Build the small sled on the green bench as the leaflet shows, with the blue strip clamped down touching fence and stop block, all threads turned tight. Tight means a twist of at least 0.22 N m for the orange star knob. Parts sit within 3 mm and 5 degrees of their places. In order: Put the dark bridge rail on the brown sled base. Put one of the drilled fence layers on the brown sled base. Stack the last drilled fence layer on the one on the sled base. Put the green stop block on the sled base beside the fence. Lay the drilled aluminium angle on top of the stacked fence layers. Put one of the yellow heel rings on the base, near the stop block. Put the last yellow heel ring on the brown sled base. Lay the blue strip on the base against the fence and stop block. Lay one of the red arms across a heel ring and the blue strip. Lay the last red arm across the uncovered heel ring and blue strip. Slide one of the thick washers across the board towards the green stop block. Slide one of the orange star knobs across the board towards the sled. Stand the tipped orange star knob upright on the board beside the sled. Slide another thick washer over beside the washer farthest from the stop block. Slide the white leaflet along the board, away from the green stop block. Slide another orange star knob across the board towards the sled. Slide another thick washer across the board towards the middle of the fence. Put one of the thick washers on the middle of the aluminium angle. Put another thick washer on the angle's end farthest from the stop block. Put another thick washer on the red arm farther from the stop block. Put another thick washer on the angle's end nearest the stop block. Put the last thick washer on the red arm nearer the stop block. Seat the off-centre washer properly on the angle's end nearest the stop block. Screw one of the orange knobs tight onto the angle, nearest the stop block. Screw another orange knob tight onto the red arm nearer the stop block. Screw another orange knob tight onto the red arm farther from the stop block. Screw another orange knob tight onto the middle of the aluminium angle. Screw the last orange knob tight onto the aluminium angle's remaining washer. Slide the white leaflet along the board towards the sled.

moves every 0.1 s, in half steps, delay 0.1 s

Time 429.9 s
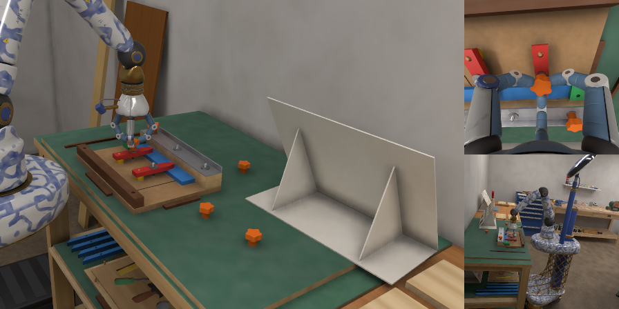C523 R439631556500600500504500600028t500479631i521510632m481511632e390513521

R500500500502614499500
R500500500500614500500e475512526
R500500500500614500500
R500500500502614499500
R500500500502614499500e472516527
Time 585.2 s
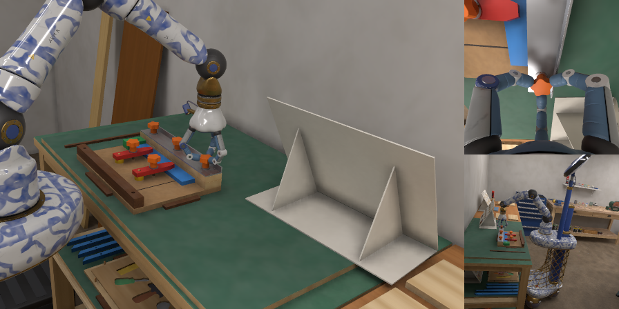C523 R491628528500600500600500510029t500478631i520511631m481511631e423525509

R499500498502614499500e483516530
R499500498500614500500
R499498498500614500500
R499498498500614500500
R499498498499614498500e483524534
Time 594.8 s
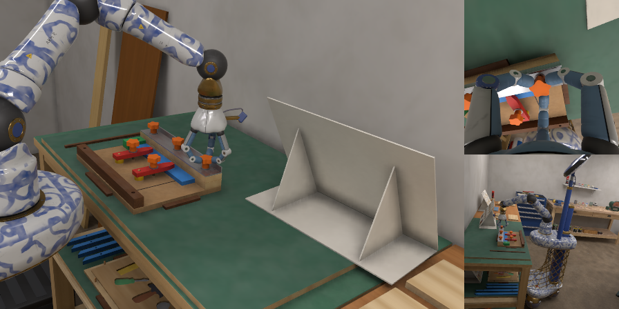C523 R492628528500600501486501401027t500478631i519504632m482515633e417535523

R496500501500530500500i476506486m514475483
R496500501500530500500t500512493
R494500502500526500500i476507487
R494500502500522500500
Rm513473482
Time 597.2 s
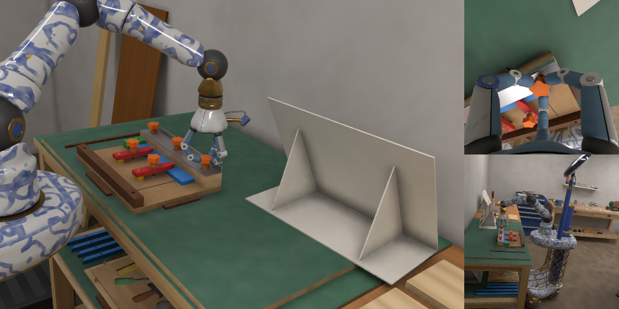C523 R492628528500600501461501408027t500478631i519504632m482515633e417536524

Rt500497500i502502500m497500500
Rt500495500i505505500m495501500
Rt500494500i507507500m493501499
Rt500496501i505508501m495500500
Rm498499500
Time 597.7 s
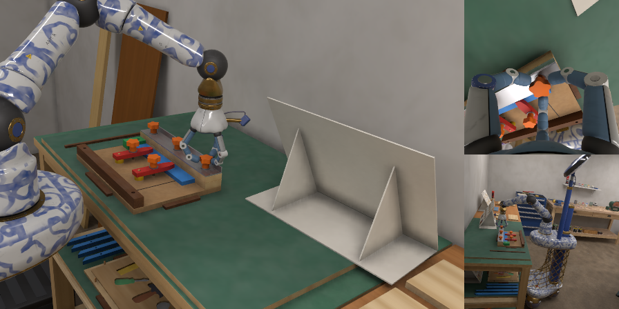C523 R492628528500600501460501408038t500473632i523508632m476516633e417536524

hold
Ri500502500
hold
hold
R496486501500506500500m500499499
R494474502500508500500
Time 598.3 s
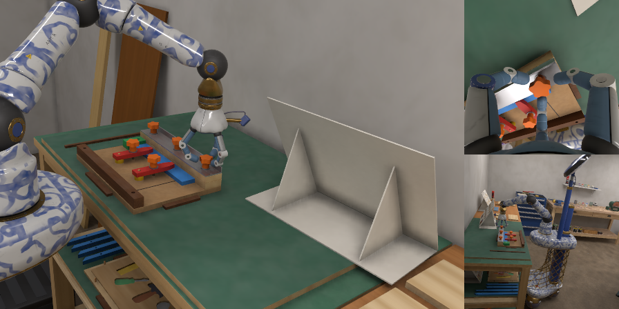C523 R492628528500600500460500408043t500471633i526514633m474516633e417536524

R496472501
R500476500
R500484500
hold
hold
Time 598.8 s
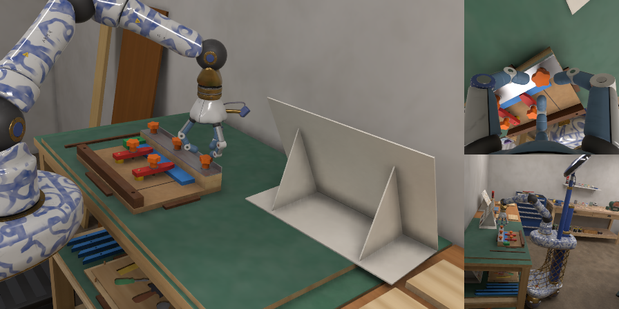C523 R491622528500600501457501410043t500471633i526515633m474515632e415534523

hold
Rt500498502i502501502m498501502
Rt500487510i511507510m489507510
Rt500473515i528516516m472516516
Rt500455512i537522512m463522513
Ri534519504m466519505
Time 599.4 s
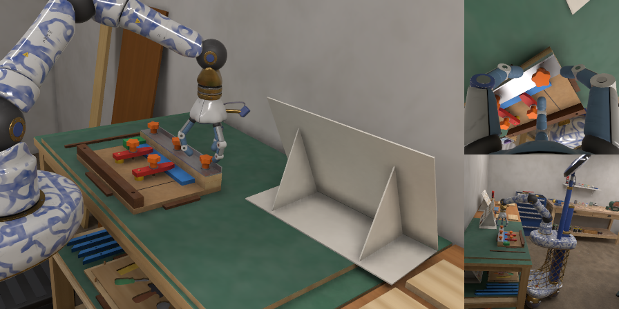C523 R491622528500600500457500410068t500459642i536521643m464521642e415534523

Rt500476499i521512499m479512499
Rt500489498i510506498
hold
hold
R500476500t500510500i495497500m504498500
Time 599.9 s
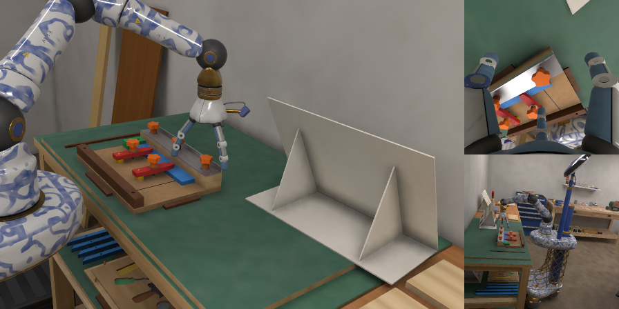C523 R491622528500600500457500410142t500418647i571541647m430540647e415534523

R500448500t500513500i490494500m509495500
R500418500i490494500m509495500
R501398497t500508499i491495499m508495499
R501388497t500506499i491495499m508495499
R500388500501500502500t500505500i490494500m509495500e496478476
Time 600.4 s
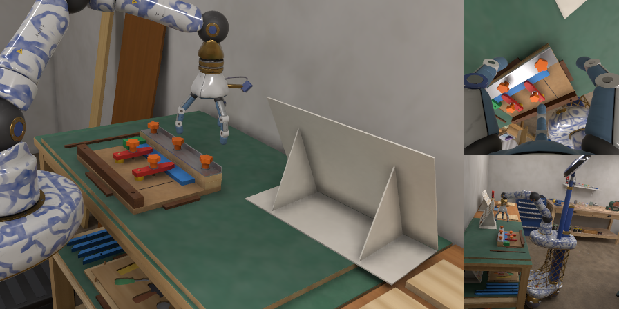C523 R491603528501600501457501410119t500433647i558534647m441534647e412528519

R502388499t500505500i489494500m510494500e503482478
R505388496t500506500i489494500m510494500e511482477
R516400486500492500500t500507500i489494500m510495500e523486475
R528416477501482497500t500508500i490494500m510494500
R537444472504460494500t500508500i490494500m510494500
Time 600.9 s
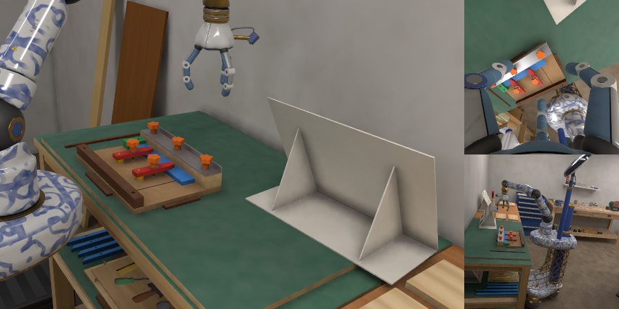C523 R494575526501600501461501408091t500442646i543525646m455526647e413523512

R541468466505440492500t500508500i490494500m510494500
R546488462504432488500t500508500i490494500m510494500
R551496458503432486500t500510500i490494500m511494500
R554500457503432484500t500512500i491495500m511494500
R556500456502432482500t500512500i496498500m505497500
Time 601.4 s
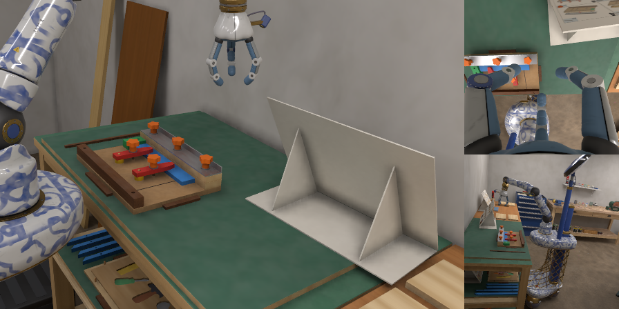C523 R506569517508599508516506402059t500455647i529516647m470517647e421519503

R556502454499432481500t500512500i497498500m505497500
R556502454499432481500t500505500i499499500m502499499e531502474
R556502454497432480500t500505499i490494497m511494497
R556504454496432478500t500502500i499500500m501500500
R554502455494432479500t500503499i497498499m503498499
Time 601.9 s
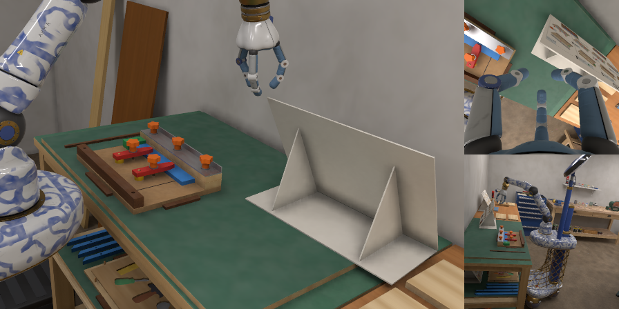C523 R522569505517597516572498431038t500468646i521512646m479512646e429519495

R556502454494434477500t500511497i491495496m509495496
R556504456493436475500t500503501i503502501m497501501
R556502456490436474500t500503500i497498499m503498499
R556502454488436473500t500496502i507504503m493504503
R556502454488436473500
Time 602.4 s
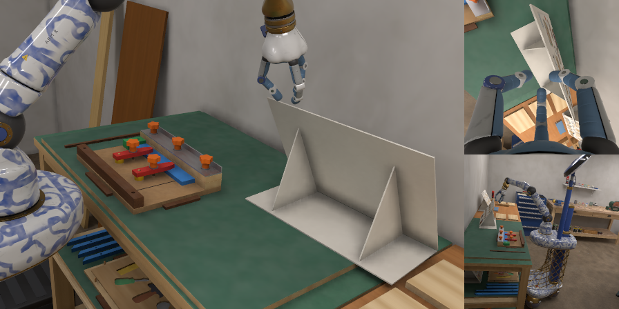C523 R537570494526594523596477485031t500474646i519511645m481511645e439522485

R556504454488436473500
R556504454487438471500
R553504457487440471500
R549502461486446473500
R538500469490458478500
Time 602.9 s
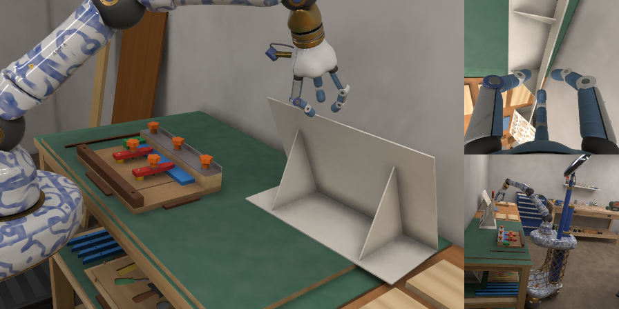C523 R552571482534589531579455541039t500472647i524513647m477514647e450527474

R525500480492472484500
R512500491497486491500
hold
hold
hold
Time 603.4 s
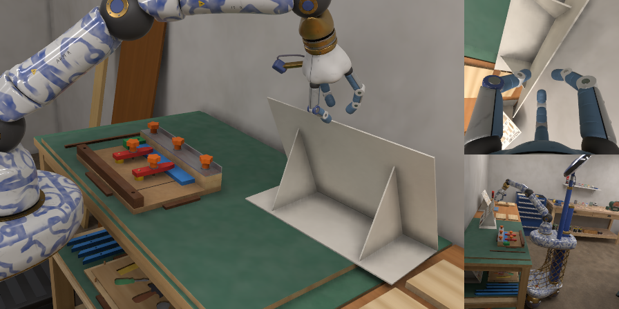C523 R557571478537587533566450557039t500472647i524513647m477514647e454531469

R508516510500500500500
R515532518497498499500e512516515
R516540522497496499500e513518519
R516538520
R514534514
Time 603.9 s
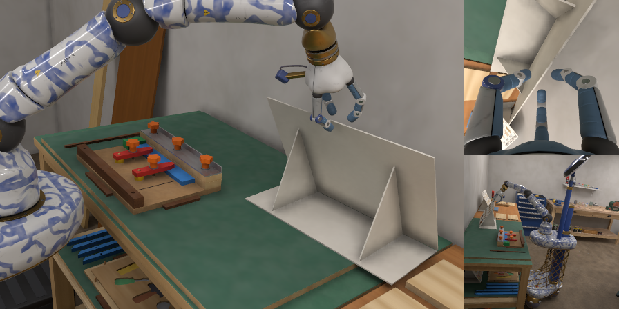C523 R560578482537587533564450558039t500472647i524513647m477514647e456534471

R512528510
R507516506
hold
hold
Rt500503500i497499500m503498500
Rt500505500i495497500m505497500
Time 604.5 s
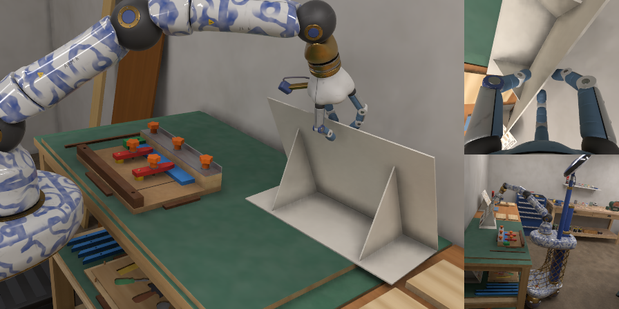C523 R562583484537587533564450558039t500472647i524513647m477514647e458536473

Rt500505500
Rt500505500i495497500m505497500
Rt500505500i495497500m505497500
Rt500505500i495497500m505497500
Rt500505500i495497500m505497500
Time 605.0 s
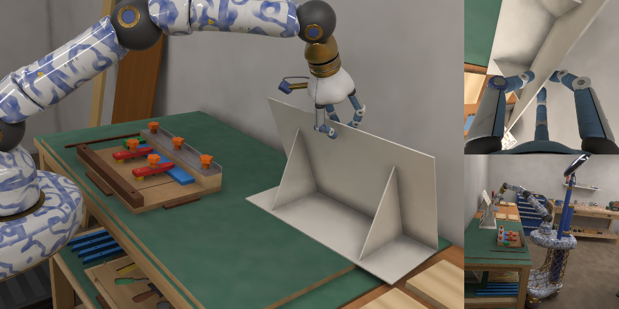C523 R562583484537587533564450558025t500479647i517510647m483510647e458536473

Rt500505500i495497500m505497500
Rt500505500i495497500m505497500
R500500500t500505500i495497499m501499499
Rt500505500i494496499
R500500500t500505500i494496499
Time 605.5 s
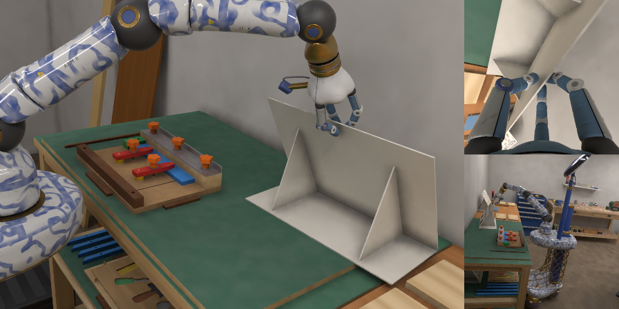C523 R562583484537587533564450558012t500486647i512507647m488507648e458536473

Rt500505500
Rt500501500i498498499m501500500
Rt500508495i489492492m510494494
Rt500515490i480487484m520488487
Rt500521486i475483479m524486482
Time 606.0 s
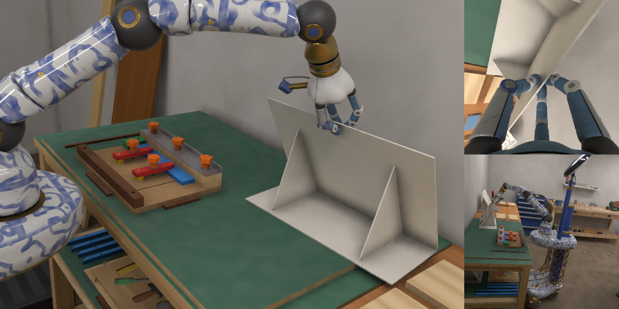C523 R562583484537587533564450558003t500491646i506505646m491506645e458537473

Ri479485482m519488486
Ri480485483m520488485
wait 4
R498496501
Ri481484483
hold
hold
R487498517
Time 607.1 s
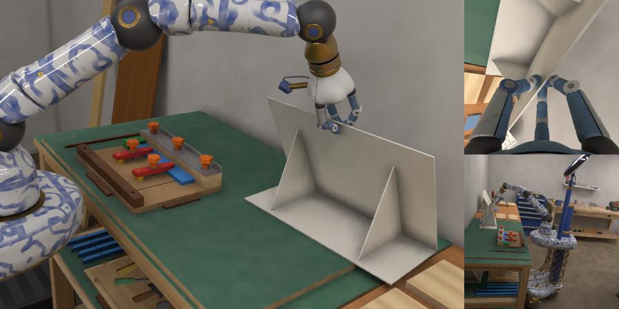C523 R562583484537587533564450558000t500491646i504504645m494505643e458536473

R474498535
R468496548
R467496550i482483484
R467498550
R467496548
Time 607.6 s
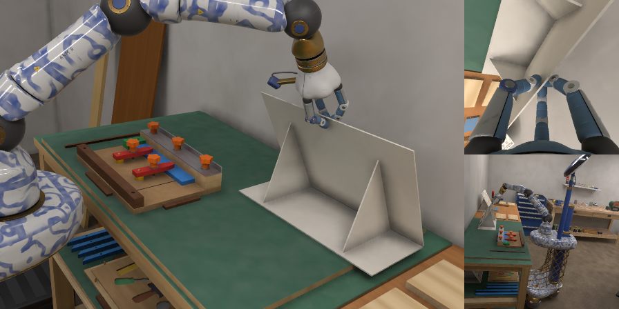C523 R556582493538587533564450558000t500491646i504504645m494504643e451530479

R467496548503498501500
R467498548
R467500548
R467498550
R467498550500500500500
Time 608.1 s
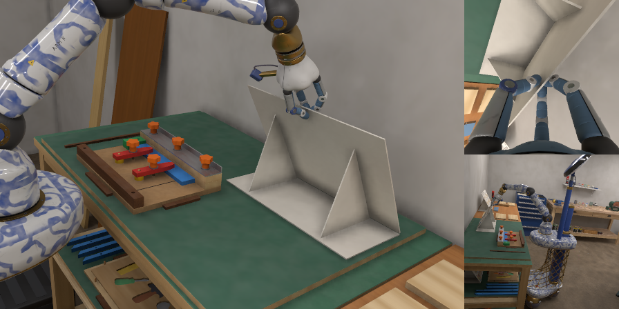C523 R547582506537586534564450558000t500491646i504505645m494504643e442524484

R467498550e469488526
R467496550t499520487i483482484
R465498551
R467498548
R467498548
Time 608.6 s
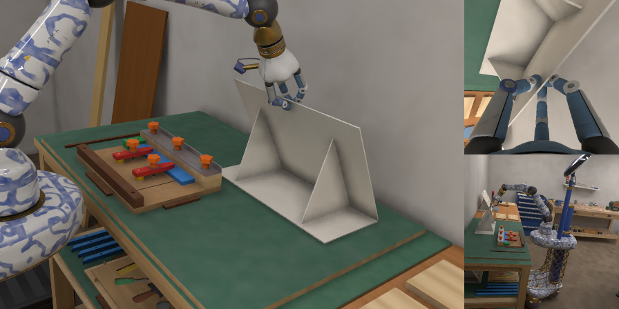C523 R538582520537586534564450558000t500491646i505504645m494504643e434520490

R467498550
R467498550
R467498548t499521487i484481485
R467498548t499521487
R467498550t499521487
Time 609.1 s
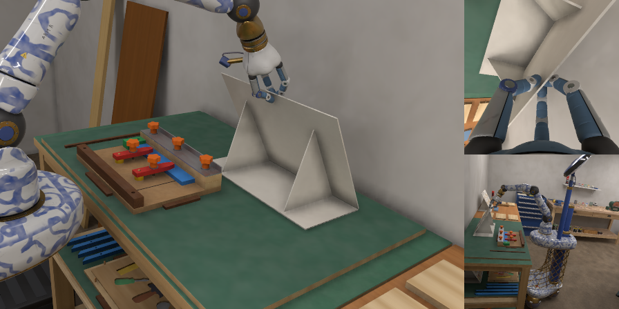C523 R529582533537587534564450558000t500491646i505504645m494504643e427518493

R469498550t499521486
R470498545t499521486
R473498537t499521486
R484498521t499521486
Rt499521486
